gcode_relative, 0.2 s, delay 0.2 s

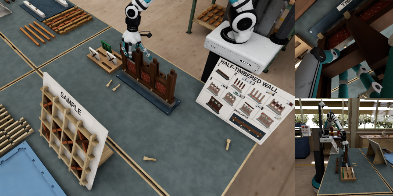R 433 -412 229, 19 1 -98, 98 -1 18, 29, tips 0 -26 149, 116 -38 126, 14 16 152, -13 16 150, -115 -38 127. Base. Camera 1018 267 1007, -43 -41 -81, -68 73 -1

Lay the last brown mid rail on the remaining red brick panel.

G91 G1 X-0.2 Y-0.1 Z-11.6 A0.0 B0.0 C0.0 S14.3
